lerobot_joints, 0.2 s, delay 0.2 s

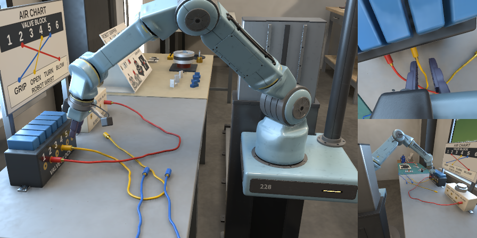R joints 53 44 -36 93 23 40 -19, 193 -597 98, -3 -33 -94, -100 6 1, 22. Torso joints 480. Camera 1095 -186 524, -92 -11 -38, -12 99 0
{"j1.pos": 52.5, "j2.pos": 43.6, "j3.pos": -36.3, "j4.pos": 92.7, "j5.pos": 22.7, "j6.pos": 40.4, "j7.pos": -18.6, "grip.pos": 31, "t1.pos": 479.7}

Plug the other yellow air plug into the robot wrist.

{"j1.pos": 51.7, "j2.pos": 43.8, "j3.pos": -43.2, "j4.pos": 98.0, "j5.pos": 25.0, "j6.pos": 39.5, "j7.pos": -8.5, "grip.pos": 40, "t1.pos": 479.7}
